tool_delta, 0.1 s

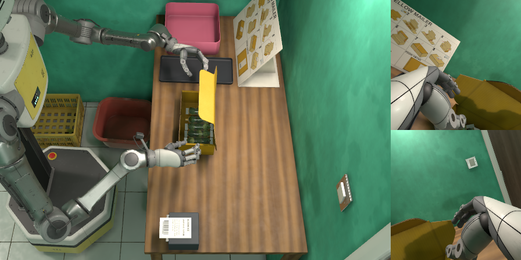R 32 1426 797, 60 43 67, 80 -32 -52, 46, tips 14 20 134, 25 82 135, 7 82 135, -12 82 131. L 60 1462 1175, 32 37 -87, -94 0 -34, 45, tips 14 -20 134, 25 -82 135, 7 -81 135, -11 -82 131. Base. Camera 2418, 3 85 52, 100 -4 0

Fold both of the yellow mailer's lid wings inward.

R483511502504510515500t500500500i500500500m500500500r500500500 L501485489501506499500t500500500r500500500 B500500500
